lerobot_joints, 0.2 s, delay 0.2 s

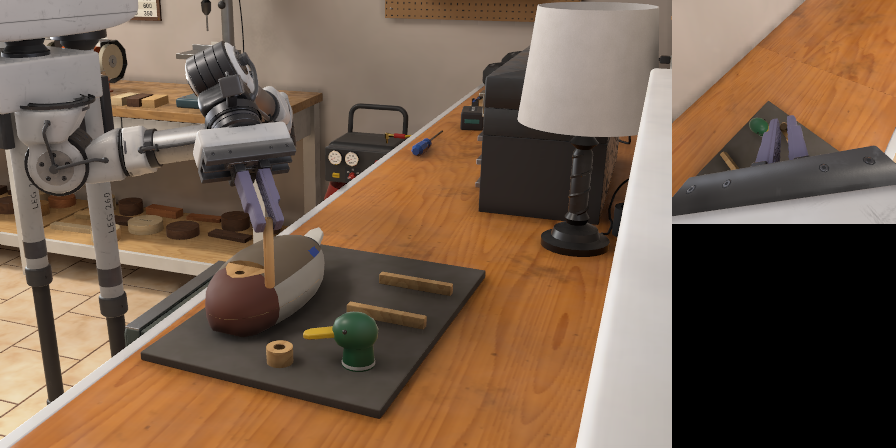R joints -44 95 64 104 107 72 -35, 848 -133 1207, 68 -35 -64, -46 -89 0, 11. Torso joints 674. Base. Camera 1457 -775 1508, -59 74 -33, 79 62 -1
{"j1.pos": -43.7, "j2.pos": 95.1, "j3.pos": 64.3, "j4.pos": 103.8, "j5.pos": 106.8, "j6.pos": 71.9, "j7.pos": -34.9, "grip.pos": 10, "t1.pos": 673.6, "forward.pos": 0.0, "left.pos": 0.0, "turn_left.pos": 0.0}

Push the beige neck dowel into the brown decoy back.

{"j1.pos": -53.1, "j2.pos": 94.7, "j3.pos": 59.6, "j4.pos": 117.8, "j5.pos": 103.8, "j6.pos": 76.2, "j7.pos": -40.9, "grip.pos": 8, "t1.pos": 673.5, "forward.pos": -0.1, "left.pos": -0.1, "turn_left.pos": 0.0}
